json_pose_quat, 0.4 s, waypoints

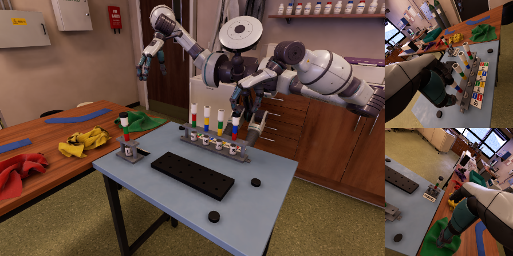R 656 -219 1152, 0 0 -100, 100 0 0, 119, tips 21 -14 152, 30 130 154, 6 130 155. L 623 259 1075, 3 -4 -100, -71 70 -5, 52, tips 21 -21 153, 34 -94 155, 10 -93 154. Camera 1387 544 1374, -73 -52 -45, -59 81 1
{"right": {"position": [0.656, -0.219, 1.152], "rotation": [0.000, 0.707, 0.707, 0.001], "gripper": 0.119, "thumb": [0.021, -0.014, 0.152], "index": [0.030, 0.130, 0.154], "middle": [0.006, 0.130, 0.155]}, "left": {"position": [0.623, 0.259, 1.075], "rotation": [0.007, -0.385, 0.923, -0.022], "gripper": 0.052, "thumb": [0.021, -0.021, 0.153], "index": [0.034, -0.094, 0.155], "middle": [0.010, -0.093, 0.154]}}

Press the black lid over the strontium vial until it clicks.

{"right": {"position": [0.658, -0.218, 1.151], "rotation": [0.000, 0.707, 0.707, 0.000]}, "left": {"position": [0.624, 0.261, 1.070], "rotation": [-0.004, -0.385, 0.923, -0.001], "gripper": 0.055, "index": [0.034, -0.095, 0.156], "middle": [0.010, -0.097, 0.156]}}
